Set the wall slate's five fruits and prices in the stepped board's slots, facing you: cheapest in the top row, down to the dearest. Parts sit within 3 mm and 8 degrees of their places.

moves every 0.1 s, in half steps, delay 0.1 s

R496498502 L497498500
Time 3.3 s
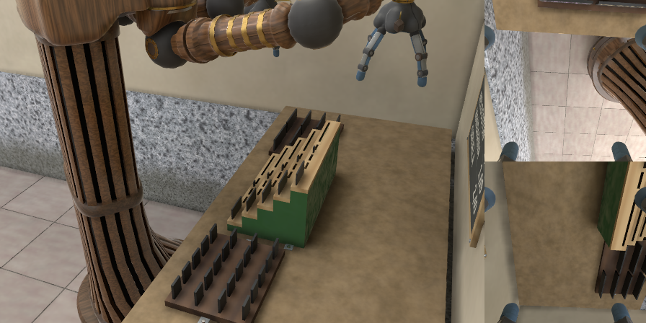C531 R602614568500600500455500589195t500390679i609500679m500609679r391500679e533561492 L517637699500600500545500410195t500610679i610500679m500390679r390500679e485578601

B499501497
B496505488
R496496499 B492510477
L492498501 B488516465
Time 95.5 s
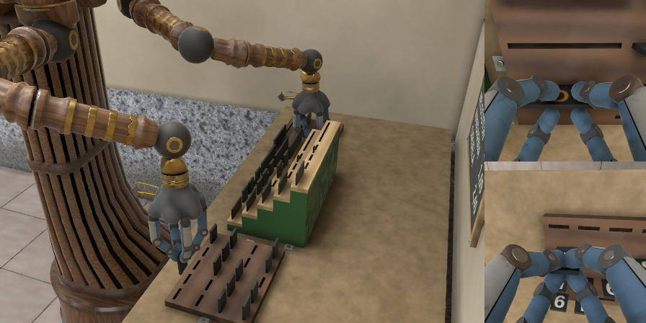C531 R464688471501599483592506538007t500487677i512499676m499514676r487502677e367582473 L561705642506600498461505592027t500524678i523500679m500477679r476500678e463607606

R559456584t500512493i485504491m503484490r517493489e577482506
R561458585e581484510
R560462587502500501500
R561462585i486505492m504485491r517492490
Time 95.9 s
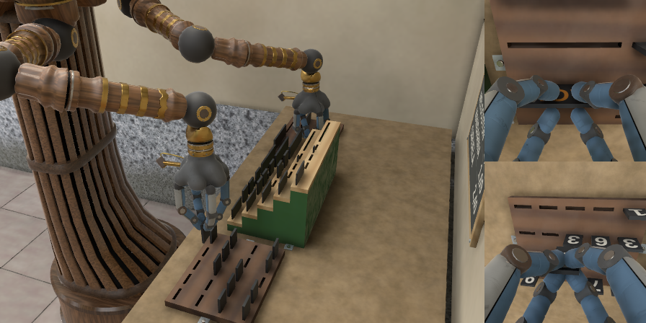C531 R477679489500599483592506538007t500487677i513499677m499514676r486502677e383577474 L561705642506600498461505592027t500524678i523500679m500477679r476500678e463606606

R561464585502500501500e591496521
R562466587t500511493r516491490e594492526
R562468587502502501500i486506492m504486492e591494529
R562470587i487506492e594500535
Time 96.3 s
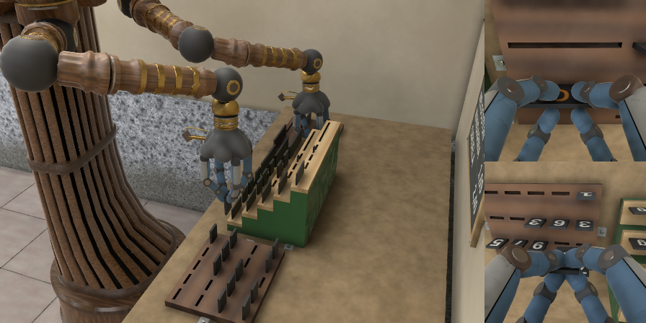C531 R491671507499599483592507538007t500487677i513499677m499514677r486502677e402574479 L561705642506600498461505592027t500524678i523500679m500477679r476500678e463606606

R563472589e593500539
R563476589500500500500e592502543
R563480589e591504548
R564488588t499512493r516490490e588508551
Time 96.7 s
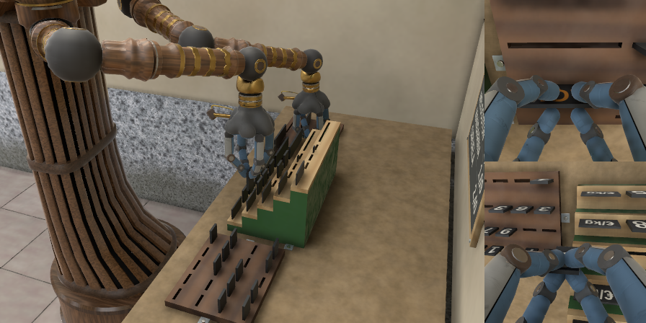C531 R506666526498599484592508537007t500487677i513499677m499514677r486501677e421573488 L561705642506600498461505592027t500524678i523500679m500477679r476500678e463606606

R562496587e586514554
R552512575500500500500e574524549
R539528558e558528540
R521544534
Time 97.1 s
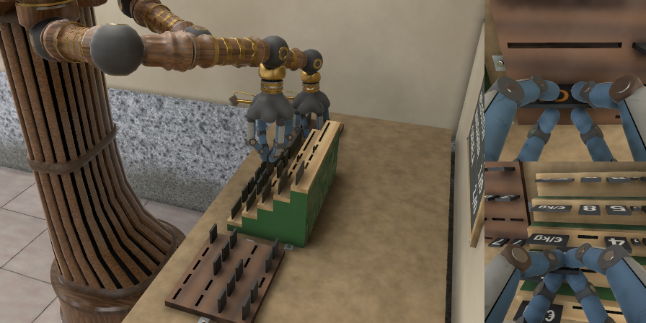C531 R519667543497599484592509537007t500487677i513499677m499514677r486501677e437577498 L561705642506600498461505592027t500524678i523500679m500477679r476500678e463606606

R507550514t499512493i487507492m505486492r516489490
R500542503
R499528502
R497512503
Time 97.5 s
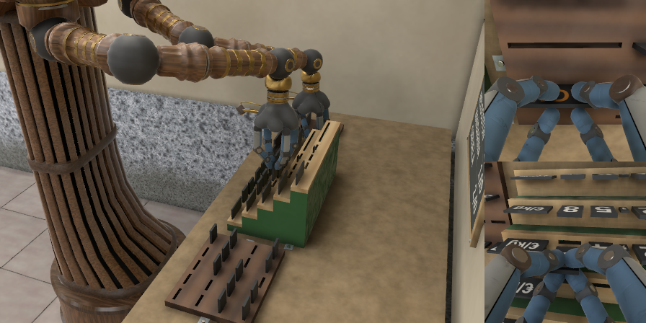C531 R521677545497599484593509537007t500487677i513499677m499514677r486501677e439583499 L561705642506600498461505592027t500524678i523500679m500477679r476500678e463606606

hold
Rt499512493i488508493m506487492
hold
R499500502
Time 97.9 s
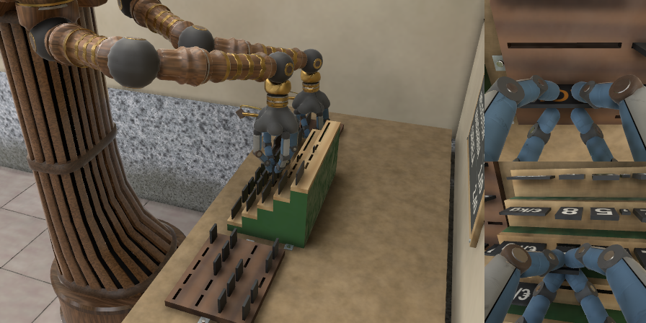C531 R521678545498599484592508537007t500487677i513499677m499514677r486501677e439583499 L561705642506600498461505592027t500524678i523500679m500477679r476500678e463606606

R499502502502500501500
R500504500503502503500
R500506500
R499508502
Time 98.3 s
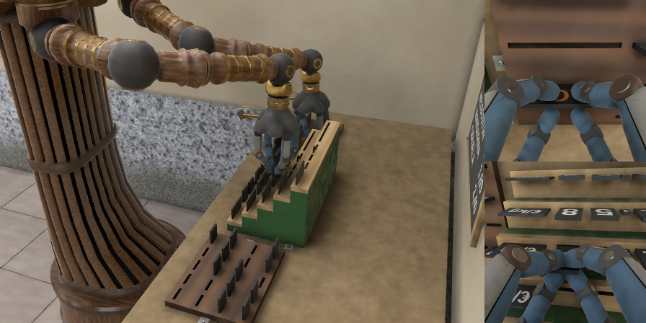C531 R521680545496599485593509536007t500487677i513499677m499514677r486501677e439585499 L561705642506600498461505592027t500524678i523500679m500477679r476500678e463606606

R497510503
R497508503e503504503
R499508502
R499508502
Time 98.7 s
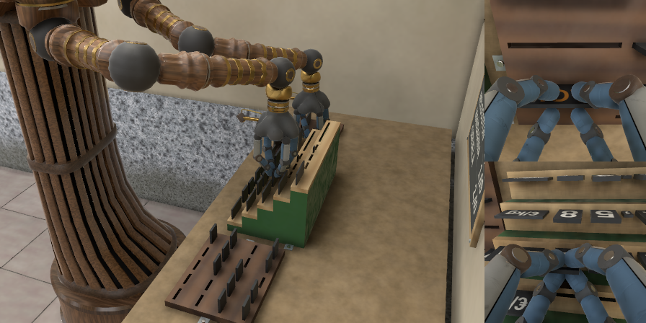C531 R521682545496599485593509536007t500487677i513499677m499514677r486501677e439585499 L561705642506600498461505592027t500524678i523500679m500477679r476500678e463606606

hold
Rt499512493i488509493m507487493r515489490
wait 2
Rt499506497i494504497m504493497r508496496
Rt500499500i499500500m500500499r501500500
R497498503i501500500m500501500r499500500
Rt500498500i502500500m500502500r498499500
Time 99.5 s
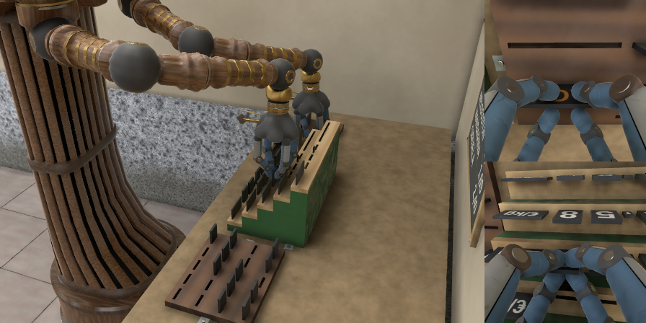C531 R521683545496599485593509536009t500486678i513498677m499515677r486502678e439586499 L561705642506600498461505592027t500524678i523500679m500477679r476500678e463606606

R499498502t500498499i503501499r498499499
Rt500497500i503501500m501503500r497499500
R499496502t500492500i508502500m501508500r493498500
R497494503t500492501i508502501m502510501r492498501
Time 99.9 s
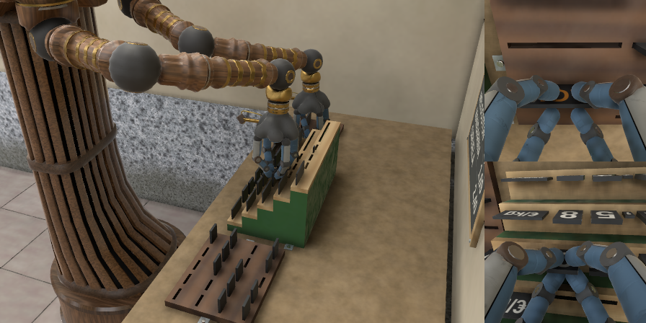C531 R521683545496599485593509536014t500483678i516498677m499516677r483502677e439586499 L561705642506600498461505592027t500524678i523500679m500477679r476500678e463606606

R499482504t500495501i506501501m501512502r494499501
R499470502i503500502m501510503r495500502
R493456496m500502501
R481450489m500497500r500500501e479470487
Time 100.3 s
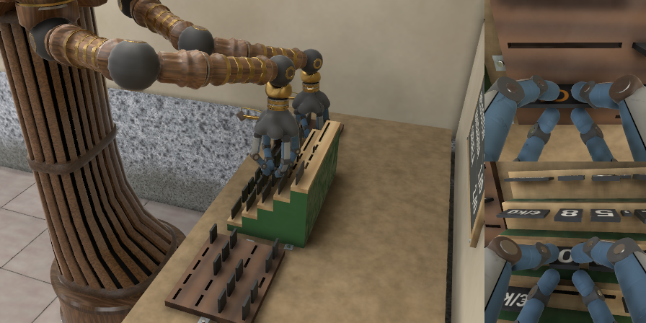C531 R520678545496599485593509536032t500477679i523500678m500528679r476500678e438583498 L561705642506600498461505592027t500524678i523500679m500477679r476500678e463606606

R460464473503500500500e463478473
R440486456e440492456
R424510444507500498500e421506444
R418528439510498498500e408518441
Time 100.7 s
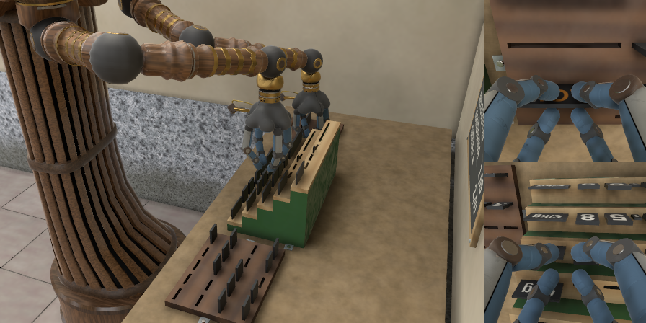C531 R511673537497599487593507537028t500477679i523500679m500525678r476500679e424579489 L561705642506600498461505592027t500524678i523500679m500477679r476500678e463606606

R418542439511498499500e406532444
R421550441511498499500e407542451
R422554443511498499500e406538458
R424558444510498498500
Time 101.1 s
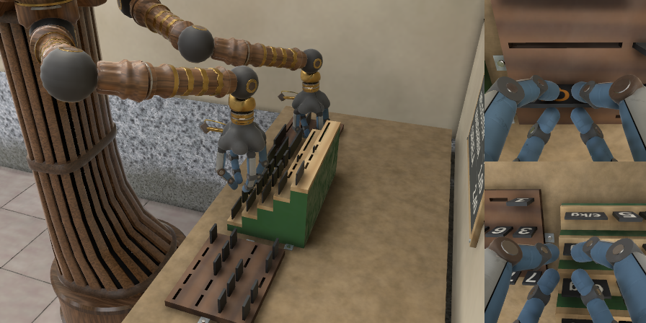C531 R493683524499600495592503539028t500477679i523500679m500524678r476500679e402586478 L561705642506600498461505592027t500524678i523500679m500477679r476500678e463606606

R430560447507500498500
R437564453503500500500
R455562469e464534490
R473554485e484530497
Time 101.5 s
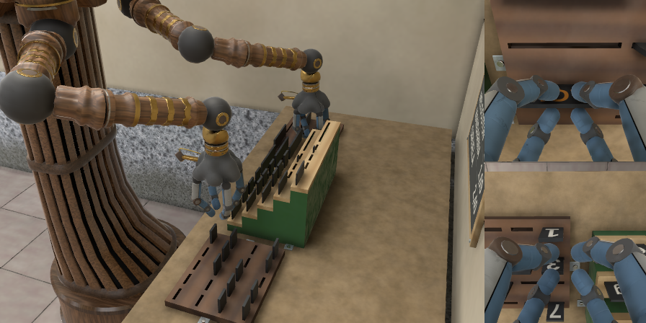C531 R479697513500600500592500539028t500477679i523500679m500524678r476500679e387594474 L561705642506600498461505592027t500524678i523500679m500477679r476500678e463606606

R488540495500500500500e502526501
R496528499
R499514502
hold
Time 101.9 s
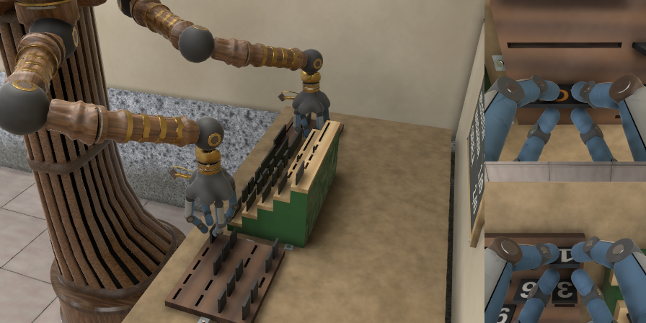C531 R477705511500600500592500539028t500477679i523500679m500524678r476500679e386598474 L561705642506600498461505592027t500524678i523500679m500477679r476500678e463606606

hold
hold
R500498503t500505500i495500500m500495500r505500500
R500502503m500491500
Rt500505500i494500500m500496500r506500500
